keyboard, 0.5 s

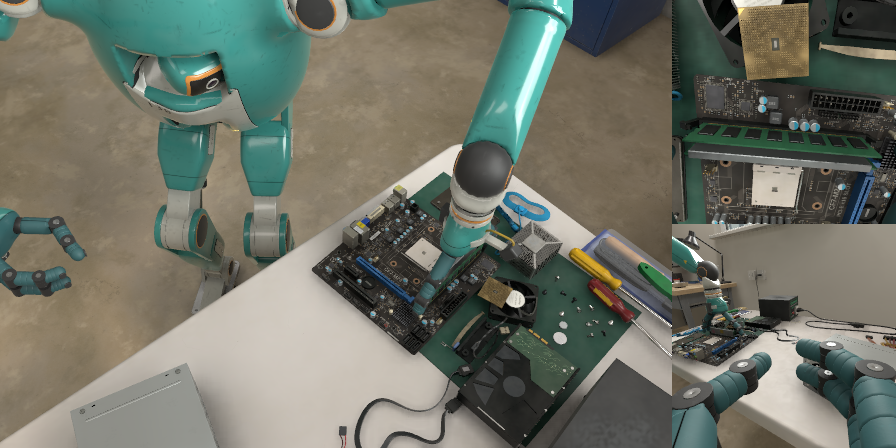R -343 654 436, 94 9 -32, -32 0 -95, 20, tips 0 -19 146, 12 18 146, -12 18 147. L 187 815 530, -1 100 -1, -65 -2 -76, 126, tips 0 95 132, 12 -93 134, -12 -93 134. Camera 835, 0 79 61, 100 0 0

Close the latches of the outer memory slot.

L> f3 s1 thumb 0 -9 7 index 0 7 5 middle 0 8 5
